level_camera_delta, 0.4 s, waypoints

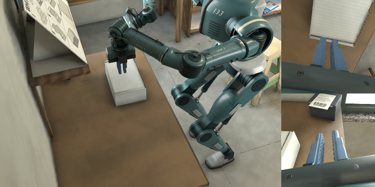R -167 1053 1343, -88 35 -31, -40 -22 89, 16. L -104 1012 1062, -1 100 0, 96 1 26, 10. Base. Camera 1184, -2 74 68, 100 3 0

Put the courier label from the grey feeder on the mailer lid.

R438522471548466531514 L500500500 B500500500
